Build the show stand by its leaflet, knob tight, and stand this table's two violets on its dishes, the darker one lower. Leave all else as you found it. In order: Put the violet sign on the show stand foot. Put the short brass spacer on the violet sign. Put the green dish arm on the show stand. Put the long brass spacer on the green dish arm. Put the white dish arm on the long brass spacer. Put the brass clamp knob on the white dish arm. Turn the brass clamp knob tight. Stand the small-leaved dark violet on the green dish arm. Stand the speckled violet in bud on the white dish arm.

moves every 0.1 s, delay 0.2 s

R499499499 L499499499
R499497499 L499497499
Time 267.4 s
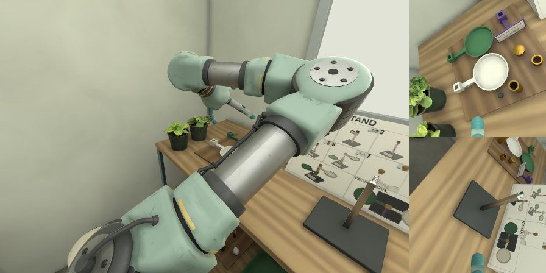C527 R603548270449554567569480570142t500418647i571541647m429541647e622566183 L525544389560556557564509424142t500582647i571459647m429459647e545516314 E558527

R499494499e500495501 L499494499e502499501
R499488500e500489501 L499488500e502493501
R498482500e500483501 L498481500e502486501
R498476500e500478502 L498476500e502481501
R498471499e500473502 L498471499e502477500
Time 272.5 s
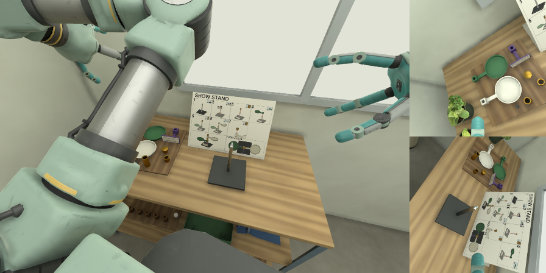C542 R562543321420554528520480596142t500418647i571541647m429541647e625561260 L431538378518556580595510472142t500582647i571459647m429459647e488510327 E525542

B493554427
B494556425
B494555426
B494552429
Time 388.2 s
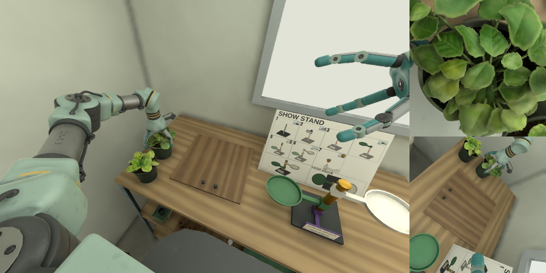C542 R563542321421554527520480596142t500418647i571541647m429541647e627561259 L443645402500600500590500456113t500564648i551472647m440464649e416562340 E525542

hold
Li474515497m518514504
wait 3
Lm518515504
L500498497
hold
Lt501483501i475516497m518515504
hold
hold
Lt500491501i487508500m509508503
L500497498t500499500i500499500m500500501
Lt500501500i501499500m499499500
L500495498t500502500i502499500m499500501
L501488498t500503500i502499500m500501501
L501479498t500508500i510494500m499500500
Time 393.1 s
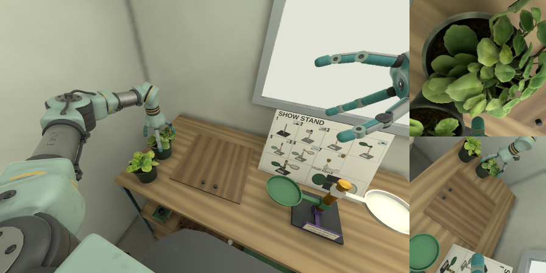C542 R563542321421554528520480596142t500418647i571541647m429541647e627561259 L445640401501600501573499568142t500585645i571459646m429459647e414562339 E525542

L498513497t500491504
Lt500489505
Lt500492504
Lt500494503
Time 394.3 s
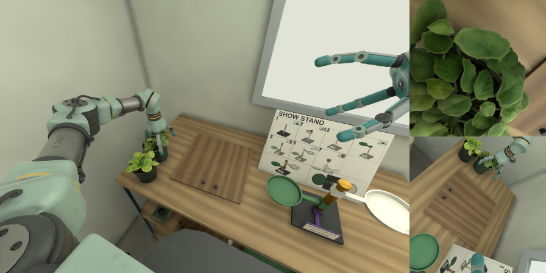C542 R563542321421554527520480596142t500418647i571541647m429541647e627561259 L444645401500600500573500568138t500581647i563463647m434462647e415565339 E525542

Lt500479504i476514503m526515503
Lt500478503i471516501m530517502
Li472513501
Lt500493501i472509501
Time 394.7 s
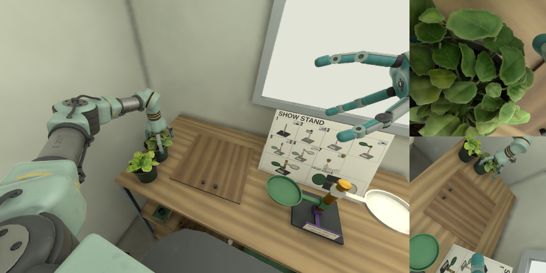C542 R563542321421554528520480596142t500418647i571541647m429541647e627561259 L444645401500600500573500568115t500561651i561472648m438471648e415565339 E525542

hold
hold
hold
hold
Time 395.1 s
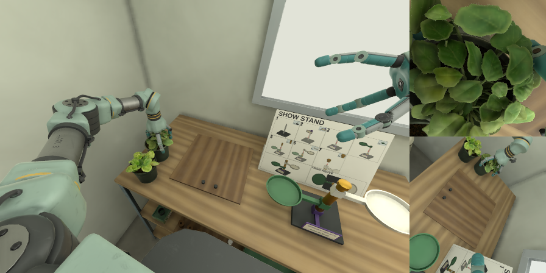C542 R563542321421554527520480596142t500418647i571541647m429541647e627561259 L444645401500600500573500568111t500557651i560474648m438473648e415565339 E525542

L501489498
L501478498
L500463498
L500453498
L500454497
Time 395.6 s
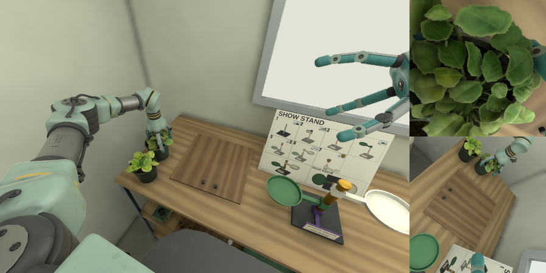C542 R563542321421554527520480596142t500418647i571541647m429541647e627561258 L444640401500600500573500568111t500557651i560475648m438473648e414562338 E525542

L501463498
L501477498
hold
hold
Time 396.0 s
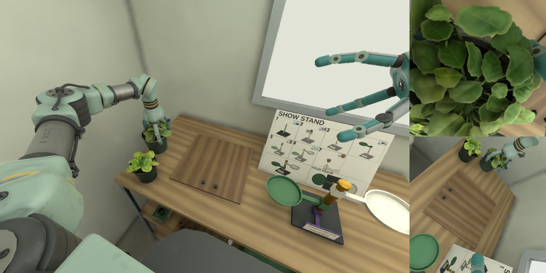C542 R563542321421554528520480596142t500418647i571541647m429541647e627561259 L444627401500600501573499568111t500557651i560475648m438473648e412556338 E525542

Li472506501
hold
hold
B500497500
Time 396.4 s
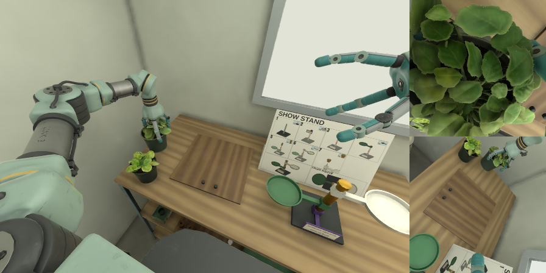C542 R563542321421554527520480596142t500418647i571541647m429541647e627561258 L444627401500600500573500568111t500557651i560475648m438473648e412555338 E525542

B500488500
Li472505501 B500476501
Lm528508502 B500464501
L507494495500500501500 B499454501
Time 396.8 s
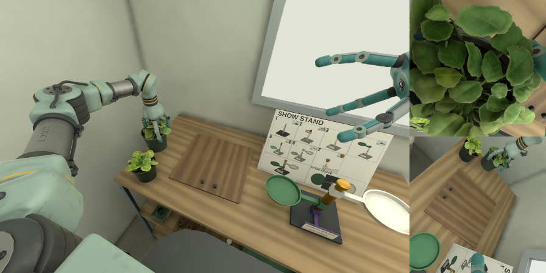C542 R564542321421555527520480596142t500418647i571541647m429541647e630561257 L446627400501600500573499568111t500557651i560475648m438473648e415555337 E525542

B499445501
B500440501
B500437501
B499438501
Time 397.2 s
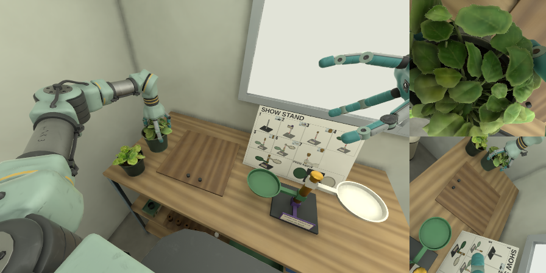C542 R564542321420554528520480596142t500418647i571541647m429541647e625561260 L445626401500600500573500568111t500557651i560475648m438473648e409555340 E525542

B499441501
B500447501
B500455501
B500466501
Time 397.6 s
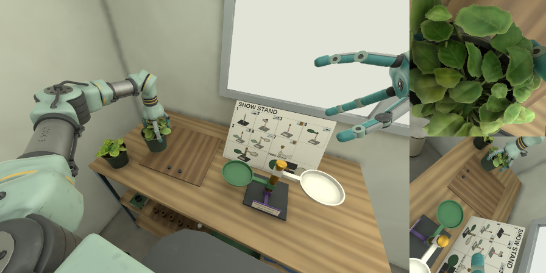C542 R563542321420554527520480596142t500418647i571541647m429541647e626561259 L444626401500600500573500568111t500557651i560475648m438473648e411556339 E525542

B499478500
B500490500
hold
hold
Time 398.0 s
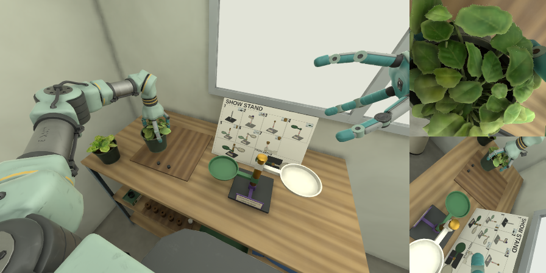C542 R562543321420554528520480596142t500418647i571541647m429541647e625561260 L443626401500600500573500568111t500557651i560475648m438473648e410556339 E525542

hold
hold
hold
L514492491
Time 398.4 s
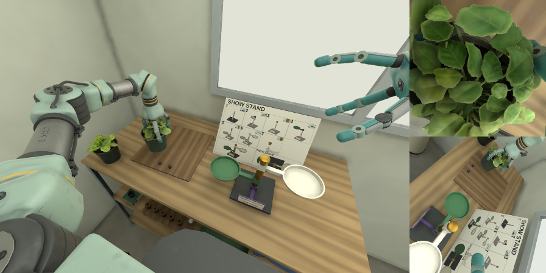C542 R563542321421554527520480596142t500418647i571541647m429541647e628561258 L445627401500600500573500568111t500557651i560475648m438473648e413555338 E525542

L525491486i472504501
L542487477
L556484471
L567481465
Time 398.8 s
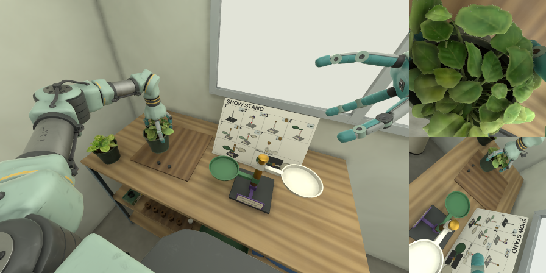C542 R563542321420554527520480596142t500418647i571541647m429541647e627561259 L451625398500600500573500568111t500557651i560474648m438473648e412554339 E525542

L572479463
L573479462
L573480462
L572483463
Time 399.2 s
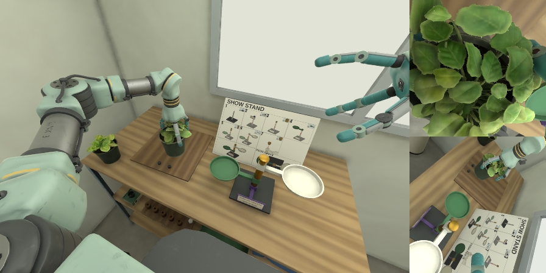C542 R563542321421554527520480596142t500418647i571541647m429541647e627561259 L475619386500600500573500568111t500557651i560474648m438473648e420552341 E525542

L572484463
L572487463
L572490462
L570497463500501501500
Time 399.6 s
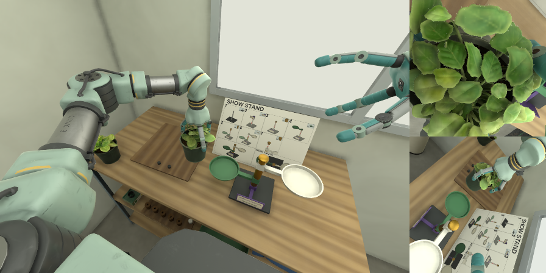C542 R563542321421554527520480596142t500418647i571541647m429541647e627561259 L503614372500600500573500568111t500557651i560474648m438473648e434549346 E525542

L563506466
L544517476
L523524487
L506524495
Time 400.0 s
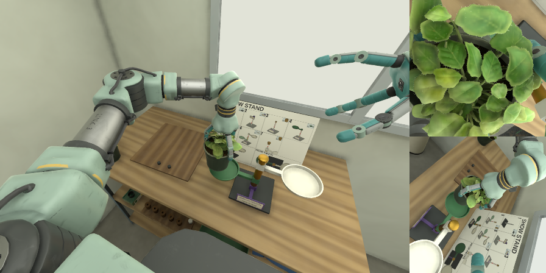C542 R563543321420554528520480596142t500418647i571541647m429541647e626561259 L521616362499600500574501568111t500557651i560474648m438473648e453551348 E525542

L499519499
L497513499
L498508499
L499505499m529508502
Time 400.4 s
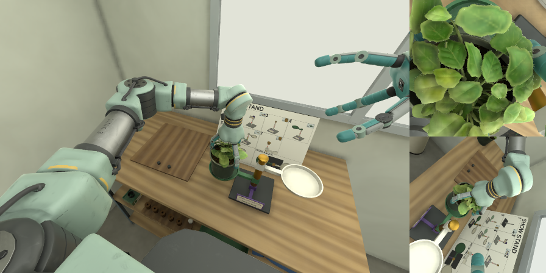C542 R563542321421554528520480596142t500418647i571541647m429541647e627561259 L523624362499600500574500568111t500557651i560474648m438473648e455556348 E525542

L499505498500500500500
Lt499498500
L498504498t499498500
Lt499497500
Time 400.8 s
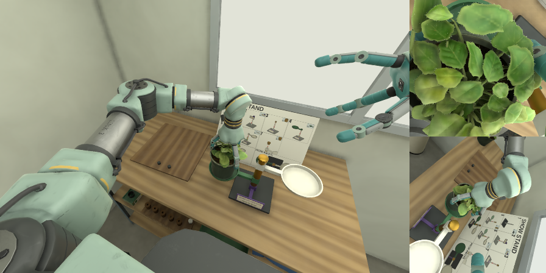C542 R563542321420554528520480596142t500418647i571541647m429541647e627561259 L524624362499600500573501568111t500557651i560474648m438473648e455556348 E525542

Lt499497500
Lt499497500
Lt499497500
Lt500499500i487504501m514504502
L498500498t500501500i500500501m500500501
L498499498t500502500i501499500m499499500
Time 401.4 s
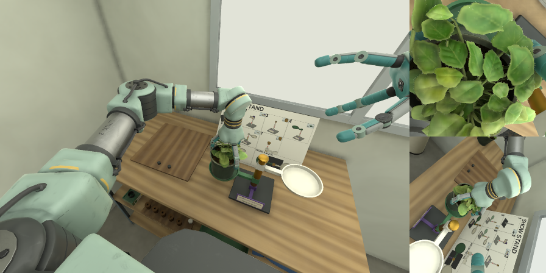C542 R563542321420554528520480596142t500418647i571541647m429541647e627561259 L524625362499600499574501568111t500557651i560475648m438473648e455557348 E525542

L498498498t500502500i501497500m498499500
L498495498t500503500i502497500m497498500
L498489498t500513499i506492500m494493500
L499479498t500519497i508489499m495491499
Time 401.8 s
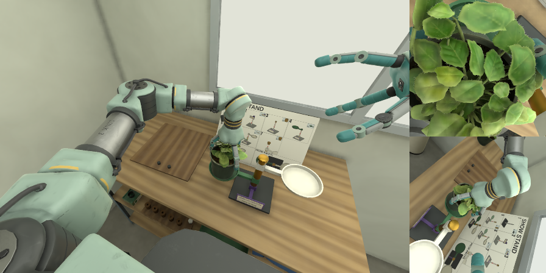C542 R563542321420554527520480596142t500418647i571541647m429541647e627561259 L523624362499600500573501568120t500562651i564472648m434471648e455556348 E525542

L499467498t500520495i506490499m497491499
L500458499t500514495i503494499m499494499
L500453499t500504498i501497499m499496499
L500456499t500499500
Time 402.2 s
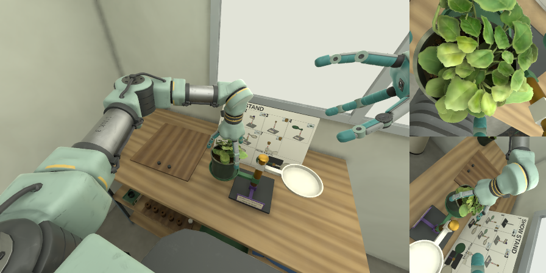C542 R563542321420554528520480596142t500418647i571541647m429541647e627561259 L523615361499600500574500568142t500584646i571461647m430462647e454550348 E525542

L499463499t500497501
L499475499i500499500
L499486499
hold
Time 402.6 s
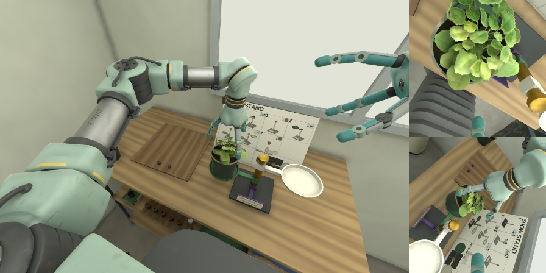C542 R563542321420554528520480596142t500418647i571541647m429541647e627561259 L523602362500600500574500568142t500582646i571460647m429460647e454542347 E525542

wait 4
L498499499
L498499500
hold
hold
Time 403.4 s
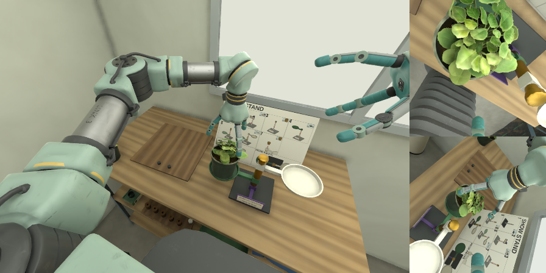C542 R563542321420554528520480596142t500418647i571541647m429541647e627561259 L523601362499600500574500568142t500582647i571459647m429460647e454541347 E525542

hold
B500501501
B501509509
L498499499 B502524522
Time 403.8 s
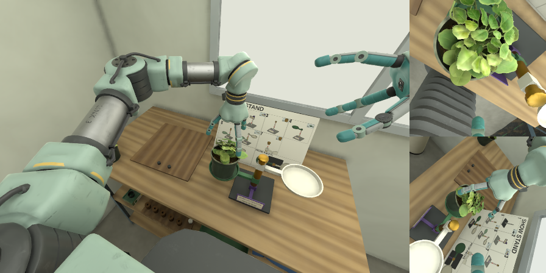C542 R563542321420554528520480596142t500418647i571541647m429541647e627561259 L523601362499600500574500568142t500582647i571459647m429460647e454541347 E525542

B502538535
B502546542
B502547544
B502541538
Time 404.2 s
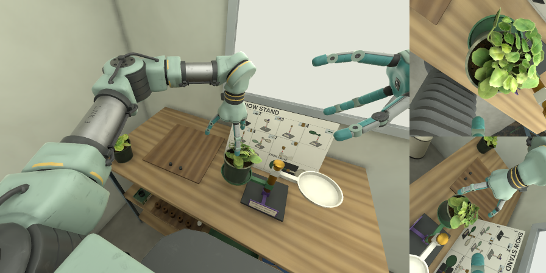C542 R561543322420554527520480596142t500418647i571541647m429541647e627560257 L521602363499600500573500568142t500582647i571459647m429460647e456542346 E525542

B501527526
B500511510
hold
hold
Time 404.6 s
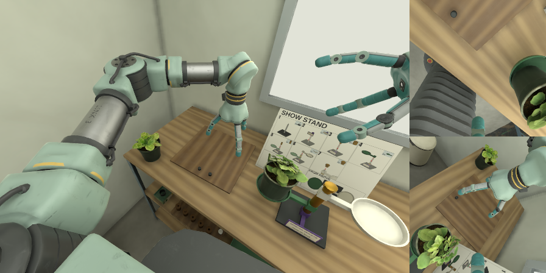C543 R565542319421555527519480596142t500418647i571541647m429541647e632561255 L525602360501600500574500568142t500582647i571459647m429460647e460541344 E525542

hold
hold
hold
hold
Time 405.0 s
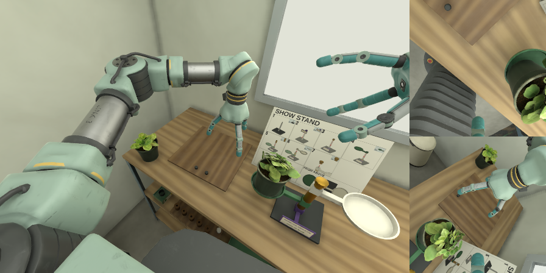C542 R563543321420553528520480596142t500418647i571541647m429541647e624561260 L522601362499600500574501568142t500582647i571459647m429460647e452542348 E525542

hold
hold
hold
hold
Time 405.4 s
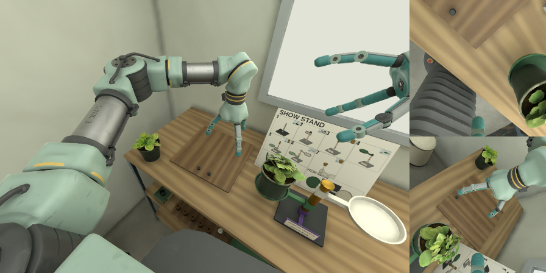C542 R563542321421554527520480596142t500418647i571541647m429541647e628561258 L523601362500600500574500568142t500582647i571459647m429460647e455541346 E525542

hold
L495499501
L485499503504500498500
L472499507510500497500
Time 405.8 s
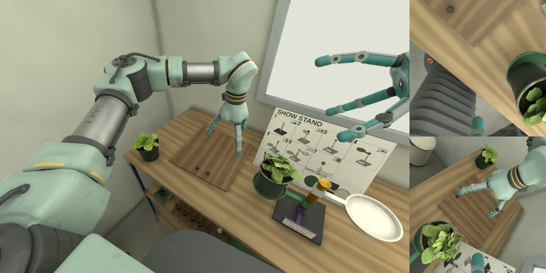C542 R563543321420554528520480596142t500418647i571541647m429541647e627561259 L523601362499600500574500568142t500582647i571459647m429460647e454541347 E525542

L454500512517501495500
L438500518522501494500
L427501521523501494500
L423501523523501495500
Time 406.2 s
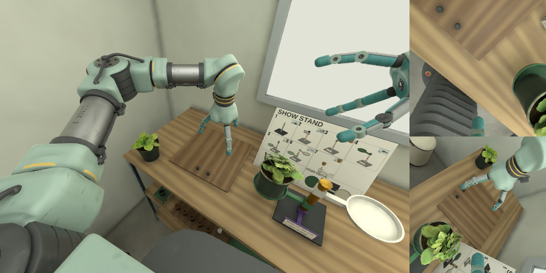C542 R563542321420554528520480596142t500418647i571541647m429541647e627561259 L510602367504598517574486566142t500582647i571459647m429460647e437542346 E525542

L423502523521501497500
L424502524519501499500
L424502524516500501500
L424502525513500503500
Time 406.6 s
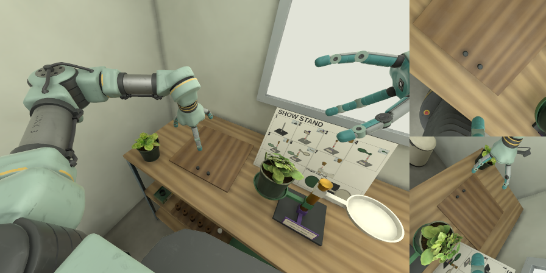C542 R563542321420554528520480596142t500418647i571541647m429541647e627561259 L481602377509590544573464558142t500582647i571459647m429460647e410545337 E525542

L425501525511500505500
L425501526509499507500
L425501526506498509500
L426501526503498510500
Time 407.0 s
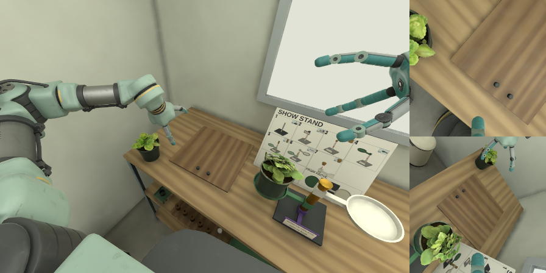C542 R563542321420554528520480596142t500418647i571541647m429541647e627561259 L455603387504584555575461553142t500582647i571459647m429460647e391550324 E525542

L430505525501498511500
L438511522500498510500
R501499498 L458520515499498507500
L478525506
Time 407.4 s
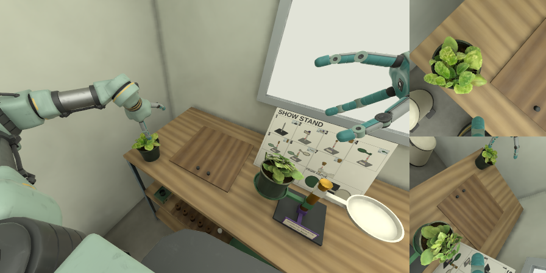C542 R563542321421554528520480596142t500418647i571541647m429541647e627561259 L434605395494583556578469554142t500582647i571459647m429460647e383553316 E525542

L494520501
L499510498501500501500
L501501498
hold
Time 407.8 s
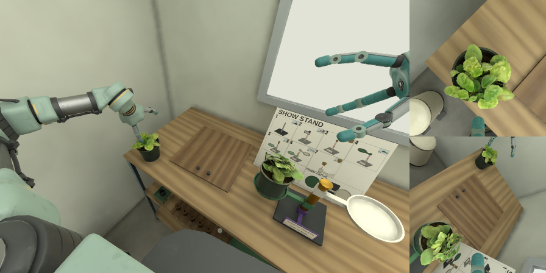C542 R563542321421554527520480596142t500418647i571541647m429541647e627561259 L428613397491583555578472555142t500582647i571459647m429460647e383554316 E525542

hold
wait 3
L503498499
hold
hold
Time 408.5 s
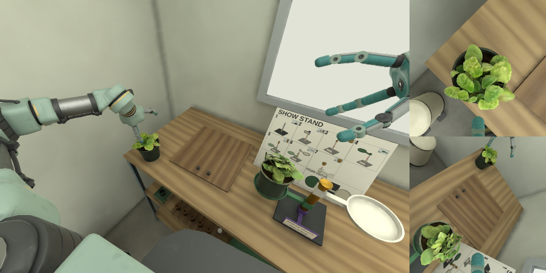C542 R563542321421554527520480596142t500418647i571541647m429541647e627561259 L428613397491583555578472555142t500582647i571459647m429460647e383554316 E525542

hold
hold
Re499500502 L501502499493504501500e507494508
L501507500485510503500
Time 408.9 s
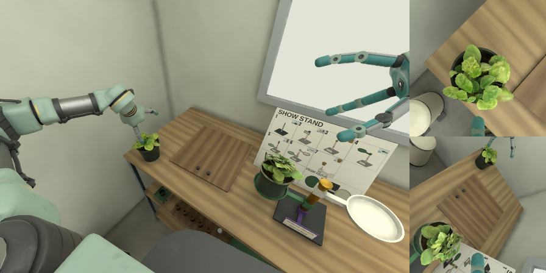C542 R563542321421554527520480596142t500418647i571541647m429541647e627561259 L428613397491583555578472555142t500582647i571459647m429460647e383554316 E525542

L501514501475518505500
L500521502467524505500
L501525502464528502500
L502527502465529499500
